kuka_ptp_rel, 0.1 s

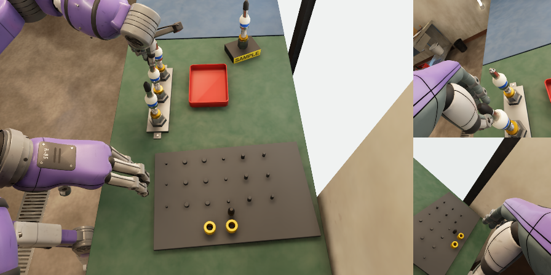R joints 134 31 -66 118 -97 110 -96, 417 -46 381, 0 0 -100, 100 0 0, 96, tips 15 -12 123, 21 106 124, 4 106 125, -13 107 122. L joints 133 57 -110 94 74 -112 136, 489 404 191, 0 0 -100, 26 -97 0, 16, tips 16 -31 124, 24 -62 125, 7 -62 126, -10 -40 66. Torso joints 444. Base. Camera 558 -250 806, 6 51 -86, 98 -18 -4

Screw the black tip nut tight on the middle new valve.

L: GRIP(8.1)
L: SET_thumb({thumb_x -0.9, thumb_y -1.0, thumb_z 0.0})
L: SET_index({index_x 0.0, index_y 1.1, index_z 0.0})
L: SET_middle({middle_x 0.0, middle_y 1.0, middle_z 0.0})
